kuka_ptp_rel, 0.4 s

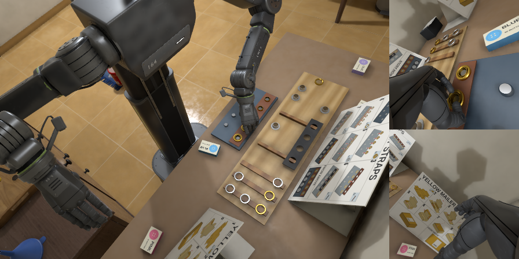R joints -67 66 94 135 88 -81 22, 327 -411 1195, 0 0 -100, 100 0 0, 81, tips 13 -10 103, 18 89 104, 3 90 105, -11 90 102, -24 88 86. L joints 24 51 -81 117 4 -43 48, 325 100 800, 1 -1 -100, -76 65 -1, 10, tips 14 -23 88, 15 -55 89, 5 -36 63, -8 -34 55, -18 -33 50. Torso joints 820. Base. Camera 653 -322 1690, -46 28 -84, 72 67 -17

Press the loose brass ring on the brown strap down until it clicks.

L: PTP_REL {A1 -0.01, A2 -0.09, A3 0.00, A4 -0.11, A5 -0.01, A6 0.02, A7 -0.01}
L: GRIP(0.0)
L: SET_thumb({thumb_x 0.7, thumb_y -13.7, thumb_z -5.2})
L: SET_index({index_x 2.1, index_y 13.4, index_z -7.3})
L: SET_middle({middle_x 0.9, middle_y 0.1, middle_z -2.6})
L: SET_ring({ring_x 0.0, ring_y -0.1, ring_z -3.0})
L: SET_little({little_x -0.2, little_y 0.2, little_z -1.8})
